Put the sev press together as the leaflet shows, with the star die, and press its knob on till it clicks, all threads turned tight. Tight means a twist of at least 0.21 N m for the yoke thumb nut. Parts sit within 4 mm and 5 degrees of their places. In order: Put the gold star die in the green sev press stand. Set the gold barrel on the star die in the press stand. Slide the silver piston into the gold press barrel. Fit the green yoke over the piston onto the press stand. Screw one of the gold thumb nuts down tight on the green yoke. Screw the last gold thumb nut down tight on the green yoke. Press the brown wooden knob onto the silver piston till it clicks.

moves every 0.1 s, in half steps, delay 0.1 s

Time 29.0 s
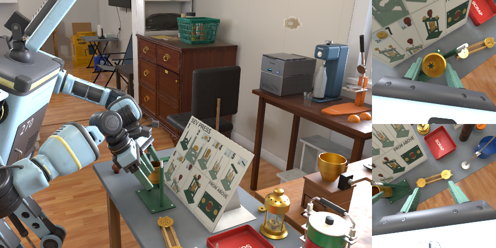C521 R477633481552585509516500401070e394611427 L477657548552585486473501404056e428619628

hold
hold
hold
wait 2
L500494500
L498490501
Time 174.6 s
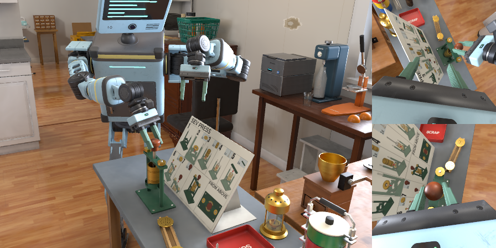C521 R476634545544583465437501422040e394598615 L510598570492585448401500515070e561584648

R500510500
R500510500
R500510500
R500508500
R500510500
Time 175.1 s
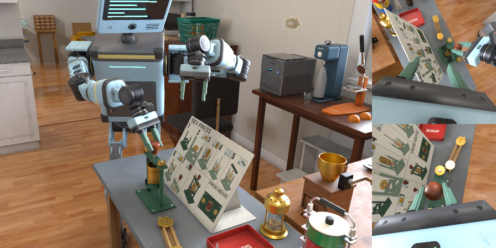C521 R476637545544582465437501422040e394599615 L510598570492585448401500515070e561584648

R500500500
hold
hold
hold
hold
hold
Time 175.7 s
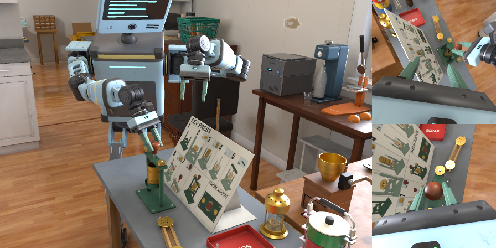C521 R476636545544583465437501422040e394599615 L510598570492585448401500515070e561584648

R500504500
R500506500
R500510500
R500512500
R500516500
R500518500
R500522500
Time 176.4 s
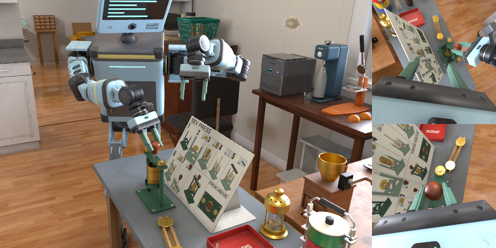C521 R476637546545582465437501422040e394599615 L510597570492585448401500515070e561584648

R499524498
hold
R500522500
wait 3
R500514500
R500508500
R500500500
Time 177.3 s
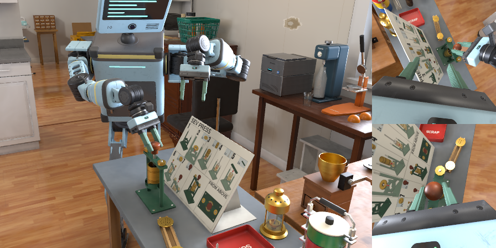C521 R476637545545582464437501422040e393600615 L510598570492585448401500515070e561584648

R500492500
hold
hold
hold
hold
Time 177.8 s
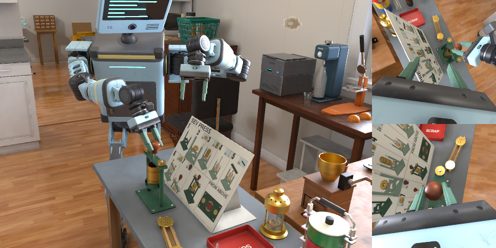C521 R476636545544583465437501422040e394599615 L510597570492585448401500515070e561584648

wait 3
R500502500
R500506500
hold
R499502503
hold
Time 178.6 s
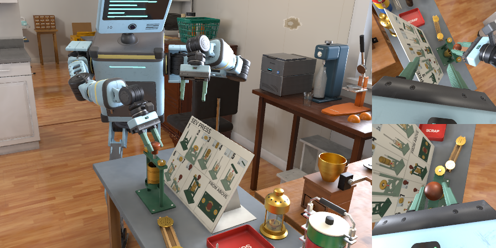C521 R476637545544583465437501422040e394599615 L510598570492585448401500515070e561584648

hold
R500500500
hold
hold
R500500500500500500530
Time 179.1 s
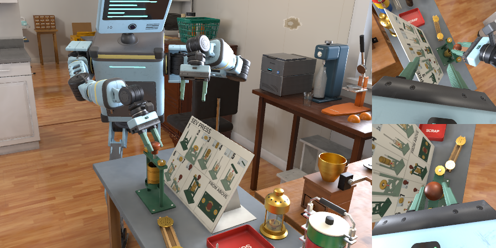C521 R476637545544583465437501422040e394599615 L510598570492585448401500515070e561584648

hold
hold
hold
hold
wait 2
R500490500
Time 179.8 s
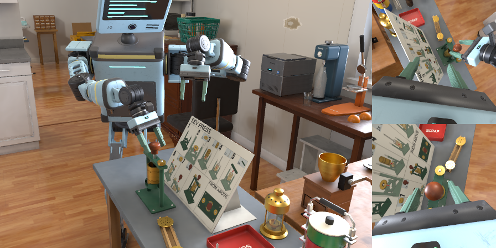C521 R476637545544583465437501422070e394599615 L510598570492585448401500515070e561584648

R500478500
R500462500
R496452501
R475444499
R449446499
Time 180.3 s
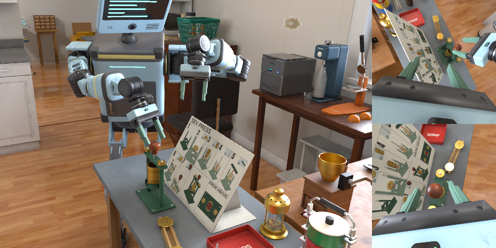C521 R476628546545583465437501422070e394595614 L510598570492585448401500515070e561584648

R433450500
R429460501
R437468499
R451476498
R468486499
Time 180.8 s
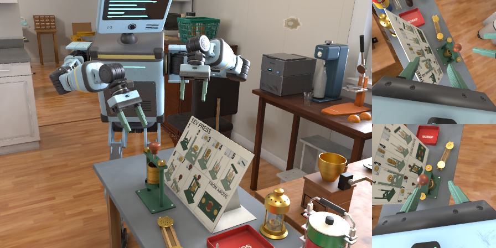C521 R458616545545582465437501422070e377592611 L510598570492585448401500515070e561584648

R481492500
R492498500
hold
hold
R500500500
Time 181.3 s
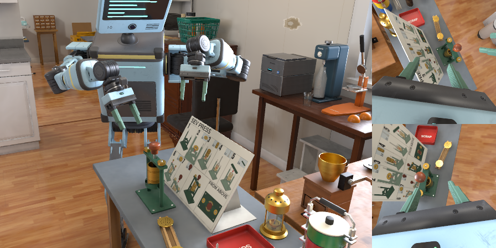C521 R455614546545582465437501422070e372591610 L510598570492585448401500515070e561584648

hold
hold
hold
hold
hold
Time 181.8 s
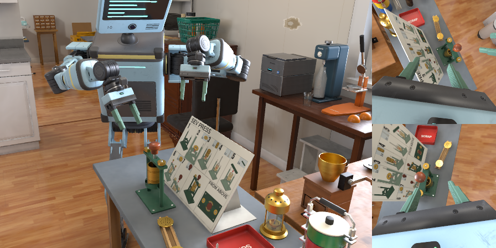C521 R455614546545582465437501422070e372591610 L510598570492585448401500515070e561584648

done
